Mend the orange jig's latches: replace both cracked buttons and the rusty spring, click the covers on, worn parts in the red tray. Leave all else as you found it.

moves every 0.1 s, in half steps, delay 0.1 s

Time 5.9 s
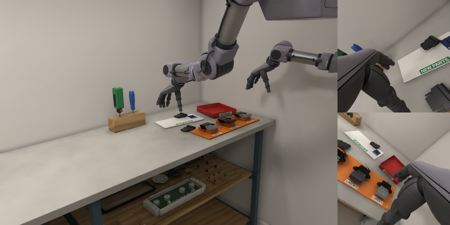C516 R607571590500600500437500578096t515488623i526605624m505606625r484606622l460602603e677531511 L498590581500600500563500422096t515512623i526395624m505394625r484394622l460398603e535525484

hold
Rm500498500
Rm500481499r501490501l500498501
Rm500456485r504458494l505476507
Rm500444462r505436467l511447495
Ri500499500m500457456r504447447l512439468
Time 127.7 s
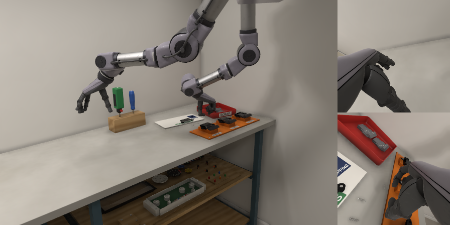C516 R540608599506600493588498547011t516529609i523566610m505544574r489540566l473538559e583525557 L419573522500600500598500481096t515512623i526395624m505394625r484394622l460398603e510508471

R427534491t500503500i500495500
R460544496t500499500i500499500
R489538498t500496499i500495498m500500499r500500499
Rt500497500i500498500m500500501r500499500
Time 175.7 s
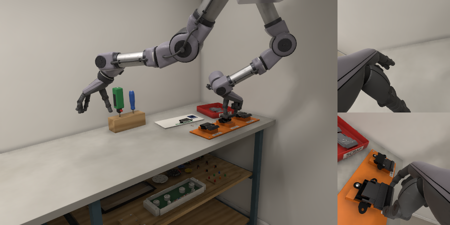C516 R574603584502600502588497548030t515513625i523573626m505545563r488543556l472540551e613515541 L419573522500600500598500481096t515512623i526395624m505394625r484394622l460398603e510508471

R507504500
hold
hold
R499510497509500494500
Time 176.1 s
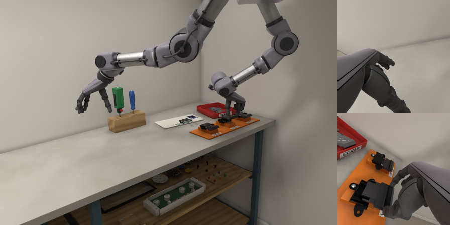C516 R576604584502600503587497548030t515513625i523573626m505545563r488543556l472540551e615514541 L419573522500600500598500481096t515512623i526395624m505394625r484394622l460398603e510508471

R496520495514500490500
R494518494
R498510499
R500506500501500498500
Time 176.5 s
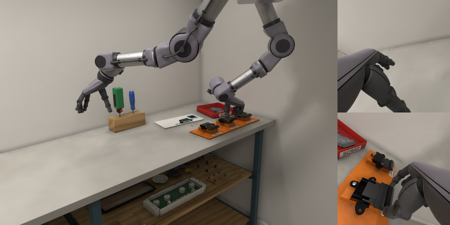C516 R575607584506599509587490548030t515513625i523573626m505545563r488543556l472540551e611516539 L419573522500600500598500481096t515512623i526395624m505394625r484394622l460398603e510508471

hold
R498500496499500502500
R498500499497500505500
R502502501493500507500
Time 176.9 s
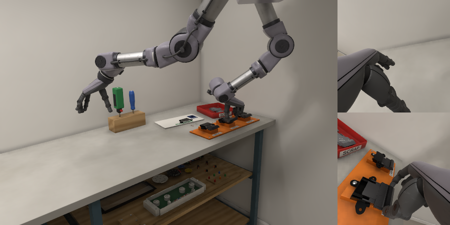C516 R575608583506599509587491548030t515514625i523573626m505545563r488543556l472540551e610516539 L419573522500600500598500481096t515512623i526395624m505394625r484394622l460398603e510508471

R502504504490500508500
R502504504490500505500
R502504504491500503500
R501504506490500501500
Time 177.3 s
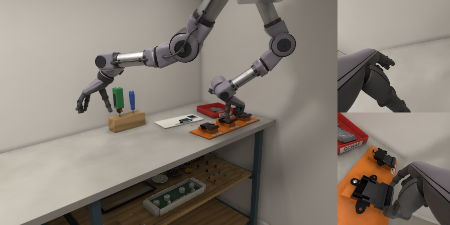C516 R576609584502600502588498548030t515514625i523573626m505545563r488543556l472540551e612515541 L419573522500600500598500481096t515512623i526395624m505394625r484394622l460398603e510508471

R500504507492500497500
R497504505493500496500
R496504502
R496504502
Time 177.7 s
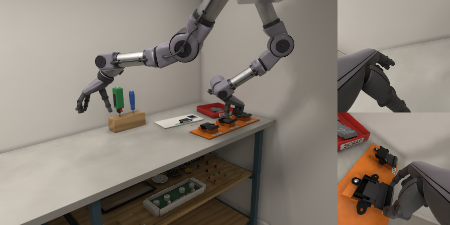C516 R575609585503600496588499548030t514514625i523573626m505545563r488543556l472540551e612516544 L419573522500600500598500481096t515512623i526395624m505394625r484394622l460398603e510508471

R498504503498500499500
hold
R500500500
hold
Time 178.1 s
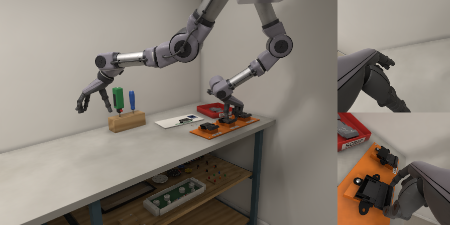C516 R575610585504600495588499548030t515514625i523573626m505545563r488543556l472540551e611516545 L419573522500600500598500481096t515512623i526395624m505394625r484394622l460398603e510508471

hold
Rt503516498
Rt503512499i499491499
Rt502499501i500505502m500499503r500499502
Rt501489502i502520502m500500506r500498505l500499502
Rt500477499i502526499m500501507r500500506l500499504
Ri503525497m500500506r500500507l501497506
Rt499484497m500500505r500499505l501498506
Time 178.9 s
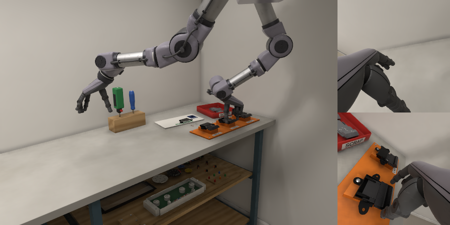C516 R575610585504600495588499548049t516503626i524591628m505545568r488541560l472540553e611516545 L419573522500600500598500481096t515512623i526395624m505394625r484394622l460398603e510508471

Rm500499504r500498504l500499504
Rm500499503l500500503
R496500502t500503501i499495501
R483496508t500506501i499492501
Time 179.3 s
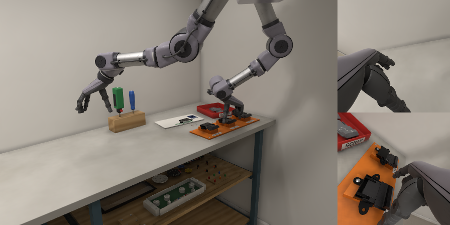C516 R575610585504600495588499548071t515488623i526605625m505544574r489540566l473538559e611516545 L419573522500600500598500481096t515512623i526395624m505394625r484394622l460398603e510508471

R464490515t500510501i499489501
R437492524t500511501i499490500
R421498530499502497500t500511498i499490495
R412498533498502496500t500511493i499489491
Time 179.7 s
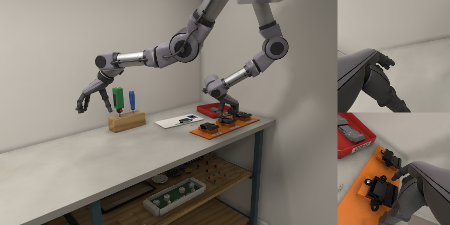C516 R567608588503600495588499548055t515498624i525593626m505543574r489540566l473538560e606519547 L419573522500600500598500481096t515512623i526395624m505394625r484394622l460398603e510508471

R408498536497500498500t500511488i499490487
R409500537497500498500t500510486i499490488
R412504533t500510490i499490493
R414516533498502499500t500510495i499490497
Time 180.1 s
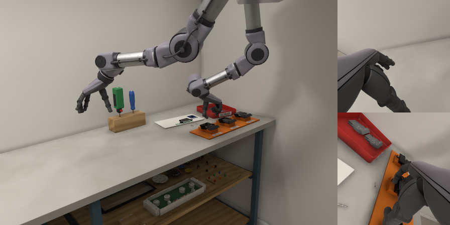C516 R548608596506600493588498548034t515512614i524579613m505543574r489540566l473538560e588524554 L419573522500600500598500481096t515512623i526395624m505394625r484394622l460398603e510508471

R430530526t500511498i499490499
R458538518t500510499i499490499
R481540507t500510500i499490500
R497526501500500500500i500495500
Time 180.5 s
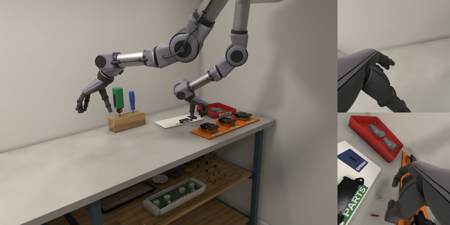C516 R533614602506600492588498547015t515524608i523566610m505543574r489540566l473538560e569525559 L419573522500600500598500481096t515512623i526395624m505394625r484394622l460398603e510508471

Rt501505500i500495500
Rt501504500
Rt501495499i500497499l500500499
Rt500499498i499495498m500500498r500500498l500500498
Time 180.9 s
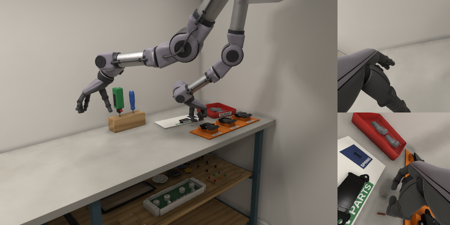C516 R532617602506599492588498547004t516532609i522559610m505543574r489540566l473538560e566525559 L419573522500600500598500481096t515512623i526395624m505394625r484394622l460398603e510508471

Rt499500500i500500501m500501500r500500501l500500499
Rt499504501i500501501m500500501r500500501l500500501
Rt500500501i500502501m500500501r500500501l500500501
Rt500503500i500501500
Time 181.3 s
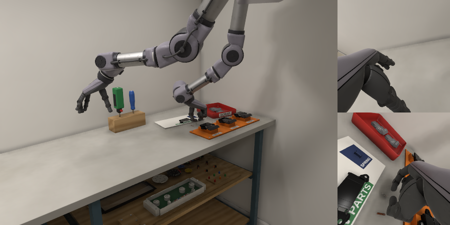C516 R533617602506600492588498547004t515532608i522557610m505544574r489540566l473538559e566525559 L419573522500600500598500481096t515512623i526395624m505394625r484394622l460398603e510508471

hold
hold
R495514504500496500500
R493528507498492499500
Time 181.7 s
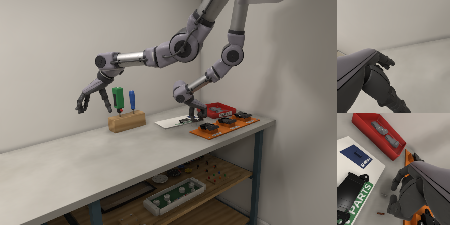C516 R532618602506600492588498547001t515534608i522558610m505544574r489540566l473538559e566525559 L419573522500600500598500481096t515512623i526395624m505394625r484394622l460398603e510508471

R494524506
R498514503499498502500
R500508500
R500506500
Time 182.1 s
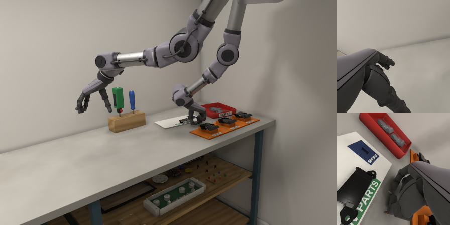C516 R531622603507599492586499550001t515535608i522558609m505544574r489540566l473538559e561524560 L419573522500600500598500481096t515512623i526395624m505394625r484394622l460398603e510508471

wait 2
Ri500499501
Rt501504501i500496501
hold
Ri500496500
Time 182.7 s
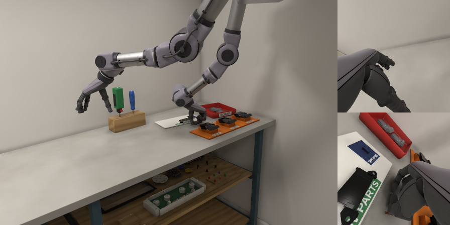C516 R531622603506599492586499550000t515537608i522555609m505544574r489540566l473538559e561524560 L419573522500600500598500481096t515512623i526395624m505394625r484394622l460398603e510508471

Rt500503500i499496500
Rt500503500i500496500
hold
Rt500500499i500499499m500500499
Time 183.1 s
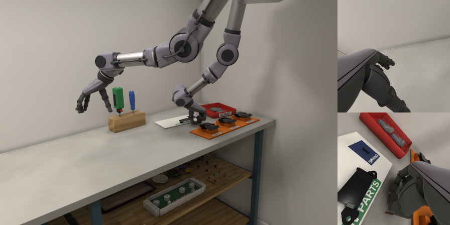C516 R531622603506599492586499550000t515539608i521552609m505544574r489540566l473538559e561524560 L419573522500600500598500481096t515512623i526395624m505394625r484394622l460398603e510508471

Rt501502498i500497498m500500497r500500497l500500498
hold
Rt501504499m500500497r500500497l500500497
R501500498m500500497r500500497
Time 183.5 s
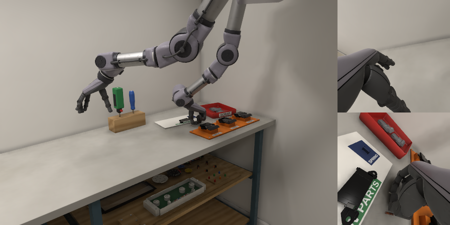C516 R531622603506599492586499550000t515539608i521552609m505544572r489540563l473538558e560524560 L419573522500600500598500481096t515512623i526395624m505394625r484394622l460398603e510508471

R502496497
R501492498m500500497r500500497l500500498
R500486500
R500472500i500496498m500500497r500501498l500500498
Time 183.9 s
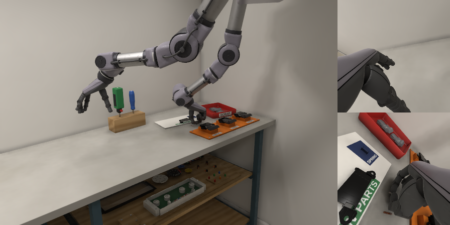C516 R531621603506599492587499550000t515539608i521552609m505544568r489540560l473538555e562524560 L419573522500600500598500481096t515512623i526395624m505394625r484394622l460398603e510508471

R506458499501500498500
R527448496506500499500m500500497r500501498l500501498
R549446491509502501500
R575464484513502499500
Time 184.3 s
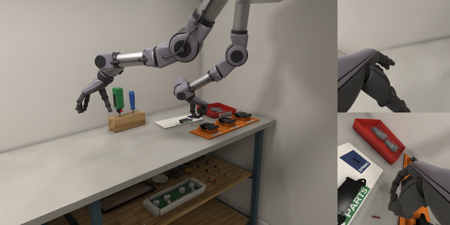C516 R535611602506600494587497550000t515539608i521552609m505544565r488541558l473538553e570525559 L419573522500600500598500481096t515512623i526395624m505394625r484394622l460398603e510508471

R587488483517504499500
R597500479520504499500
R596500481520504499500
R591502481518504498500
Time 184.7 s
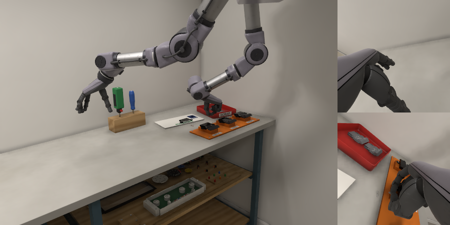C516 R554608599507600507588491547000t515539608i521552609m505544564r488541558l473539553e590524553 L419573522500600500598500481096t515512623i526395624m505394625r484394622l460398603e510508471

R586504482516504498500
R565508488512502500500
R543512492507502500500
R522510495
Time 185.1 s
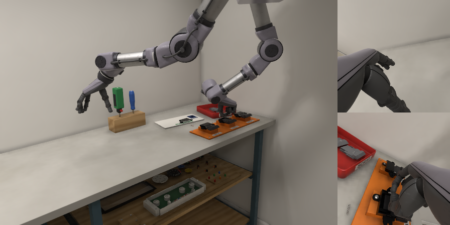C516 R570610596508598517589486544000t515539608i521552609m505544564r488541558l473539553e603520548 L419573522500600500598500481096t515512623i526395624m505394625r484394622l460398603e510508471

hold
hold
hold
R499506502
R499512502
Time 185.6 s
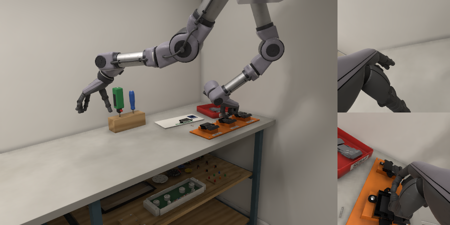C516 R572610596508598518589485543000t515539608i521552609m505544564r488541558l473539553e604520547 L419573522500600500598500481096t515512623i526395624m505394625r484394622l460398603e510508471

R499512502
R500510500
R501506498
R502502497
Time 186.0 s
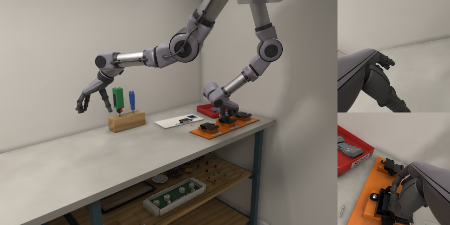C516 R572613596508598518589485543000t515539608i521552609m505544564r488541558l473539553e602520547 L419573522500600500598500481096t515512623i526395624m505394625r484394622l460398603e510508471

R503502495
hold
hold
hold
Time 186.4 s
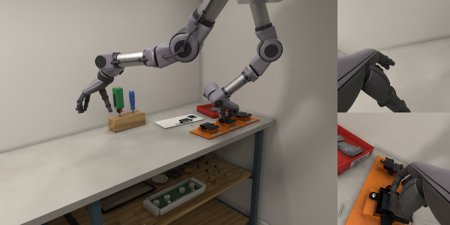C516 R572613595508598518589485543000t515539608i521552609m505544564r488541558l473539553e602520547 L419573522500600500598500481096t515512623i526395624m505394625r484394622l460398603e510508471

R501504498
hold
hold
Rt501502499i500498499
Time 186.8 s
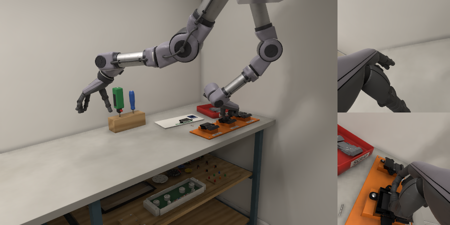C516 R572613595508598518589485543000t515539608i521552609m505544564r488541558l473539553e602520547 L419573522500600500598500481096t515512623i526395624m505394625r484394622l460398603e510508471

Rt500500501i500499500
R501502498t500499500i500501500
hold
Rt500498500i500502500
Rt500497500i500502500
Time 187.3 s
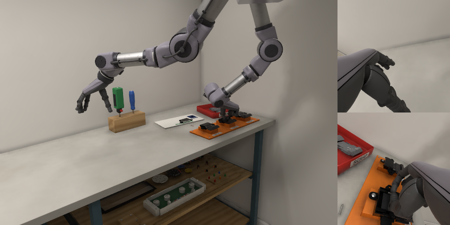C516 R572613595508598518589485543000t516539608i521552609m505544564r488541558l473539553e602520547 L419573522500600500598500481096t515512623i526395624m505394625r484394622l460398603e510508471

Rt500494501i501505501
Ri501506501
Rt499494501
Ri500503500
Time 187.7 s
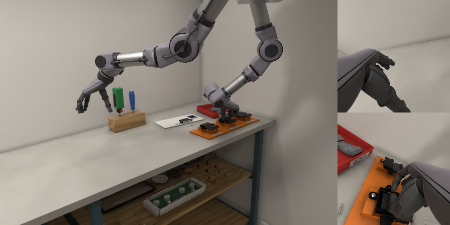C516 R572613595508598518589485543000t516536608i522556609m505544564r488541558l473539553e602520547 L419573522500600500598500481096t515512623i526395624m505394625r484394622l460398603e510508471

Rt499496501i500501500
Ri500498500
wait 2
R500498500
R500494500t500498502
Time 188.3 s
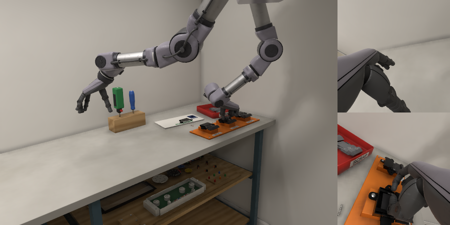C516 R572613595508598517589485543002t515533607i522557610m505544564r488541558l473539553e602520547 L419573522500600500598500481096t515512623i526395624m505394625r484394622l460398603e510508471

R500490500t500499502
R499484502t500502500i500501500m500500503r500499503l500499502
R499484502t500503499m500500506r500499505l500499504
Rt500503499m500500506r500499506l500499505
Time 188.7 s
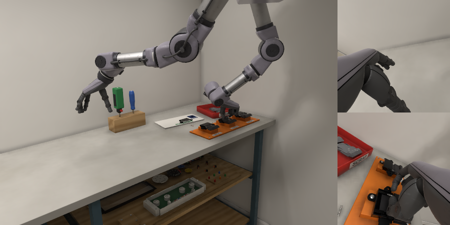C516 R572611595508598517589485543004t515531609i522557609m505544565r488541558l473538553e604520547 L419573522500600500598500481096t515512623i526395624m505394625r484394622l460398603e510508471

Ri500501500m500500506r500500505l500500504
Rm500500504r500500504l500500503
Rm500500503
R491496503496498500500t500497500i500504500
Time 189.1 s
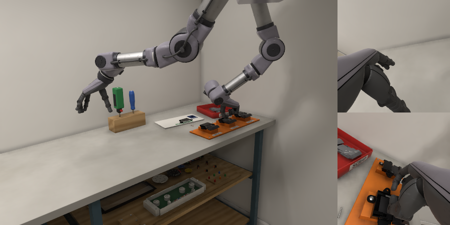C516 R572610595508598517589485543001t515534609i522558610m505543573r489540565l473538558e604520547 L419573522500600500598500481096t515512623i526395624m505394625r484394622l460398603e510508471

R475490513489494495500t500494500i500507500
R463490521481492492500
R459494523473490490500
R461498523472488489500i500501500
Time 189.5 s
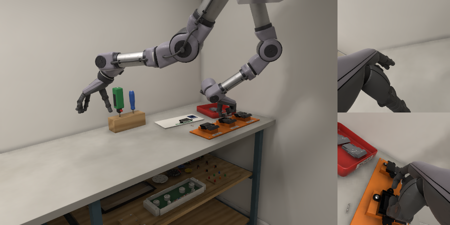C516 R568609597511599510587486548009t515530608i522564610m505543574r489540566l473538559e601521550 L419573522500600500598500481096t515512623i526395624m505394625r484394622l460398603e510508471

R461500523471486486500
R460502522471488486500
R460506522471488486500
R464516519477488488500
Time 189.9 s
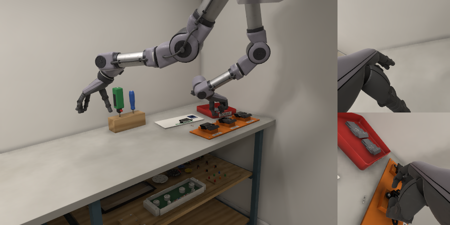C516 R560609601520597490581489558011t515528609i523565610m505543574r489540566l473538559e592523558 L419573522500600500598500481096t515512623i526395624m505394625r484394622l460398603e510508471

R469528515485492490500
R480526509490496493500
R491512503
hold
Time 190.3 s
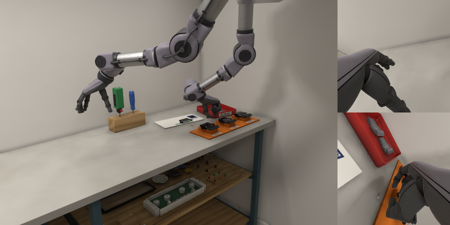C516 R553613604529593478576491564011t515528609i523565610m505543574r489540566l473538559e579525563 L419573522500600500598500481096t515512623i526395624m505394625r484394622l460398603e510508471

hold
hold
R498512503502508501500
R494524506502514501500
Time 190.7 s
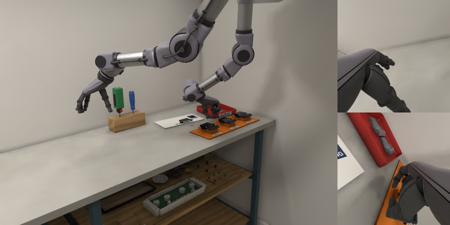C516 R553613604529593478576492564011t515528609i523565610m505543574r489540566l473538559e578525563 L419573522500600500598500481096t515512623i526395624m505394625r484394622l460398603e510508471

R494532506
R499534502
R501528498
R498516499
